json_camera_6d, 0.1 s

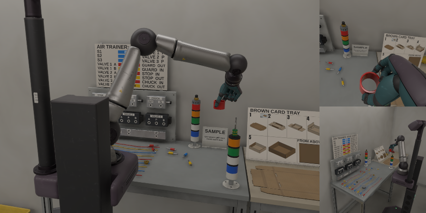R 266 -16 1200, -36 82 46, 59 -19 79, 32, tips 15 12 125, 15 73 125, 7 44 69, -10 41 61, -22 41 55. Base. Camera 641, 1 -97 -24
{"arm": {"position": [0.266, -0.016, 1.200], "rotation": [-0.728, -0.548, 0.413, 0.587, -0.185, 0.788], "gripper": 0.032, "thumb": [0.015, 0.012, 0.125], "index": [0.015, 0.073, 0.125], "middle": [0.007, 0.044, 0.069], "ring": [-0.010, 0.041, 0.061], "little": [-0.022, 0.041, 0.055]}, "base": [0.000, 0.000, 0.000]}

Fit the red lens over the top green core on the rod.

{"arm": {"position": [0.320, -0.006, 1.168], "rotation": [-0.704, -0.555, 0.443, 0.621, -0.179, 0.763], "gripper": 0.016, "thumb": [0.015, 0.017, 0.124], "index": [0.015, 0.069, 0.125], "middle": [0.007, 0.044, 0.068], "ring": [-0.010, 0.041, 0.061], "little": [-0.021, 0.040, 0.056]}, "base": [0.000, 0.000, 0.000]}
